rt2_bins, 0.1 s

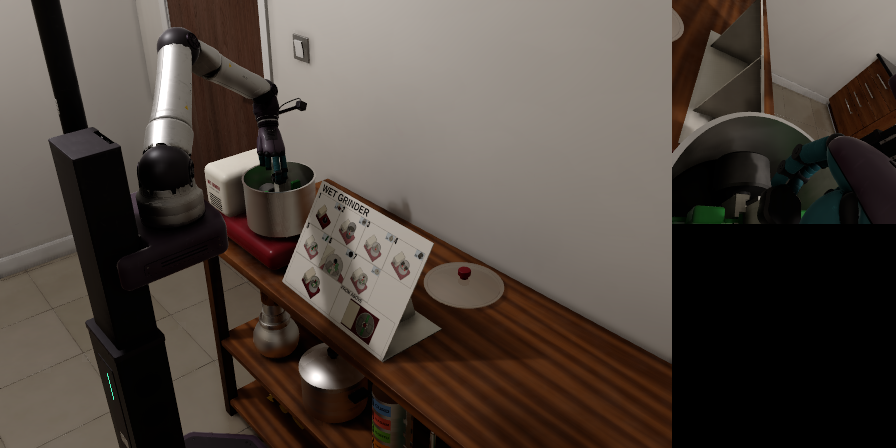R 484 211 232, -1 -1 -100, -47 -88 1, 34, tips 10 26 123, 25 73 125, 8 76 125, -10 43 55, -22 42 51. Base. Camera -463 -1246 1054, 54 68 -50, 78 -63 -3

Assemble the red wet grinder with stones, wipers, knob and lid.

0 128 128 128 128 128 128 205 122 114 136 129 135 131 128 136 131 128 128 128 128 128 128 128 128 128
